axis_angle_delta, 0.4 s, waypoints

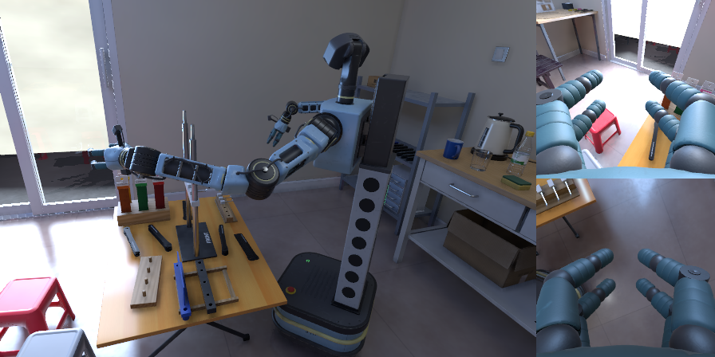R 499 -373 761, 40 17 -90, 39 -92 0, 24, tips 19 -20 131, 19 20 131, -19 20 131, -19 -20 131. L 619 602 948, 96 -20 -18, -21 -98 0, 46, tips 19 31 132, 19 -31 131, -19 -31 131, -19 31 131. Base. Camera -193 1225 1303, 37 -84 -40, -90 -43 6

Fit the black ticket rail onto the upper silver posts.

right position: 0.0 0.0 0.0; gripper: 2.4; thumb: 0.0 0.0 -0.1; index: 0.0 0.0 0.0; middle: 0.0 0.0 0.0; ring: 0.0 0.0 0.0
left position: 0.8 -3.9 -2.4; rotation: 0.93 0.10 -0.35 26.1; gripper: 4.7; thumb: 0.0 0.0 0.0; index: 0.0 0.0 0.0; middle: 0.0 0.0 0.1; ring: 0.0 0.0 0.0
base: 0.0 0.0 0.0
